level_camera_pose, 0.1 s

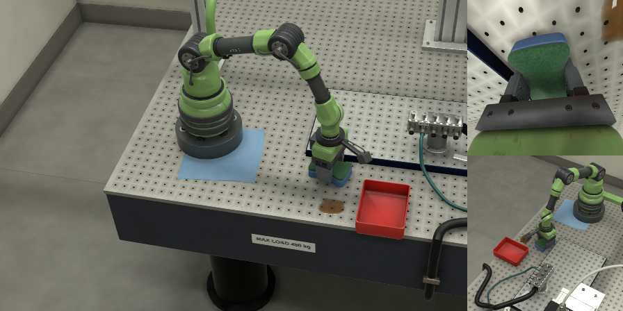R 129 1322 1312, 0 100 -1, -52 0 -85, 52. Camera 1343, -6 69 72, 100 8 0
R532830578500600499448500415052

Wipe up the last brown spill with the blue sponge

R529828571500600500448500415049
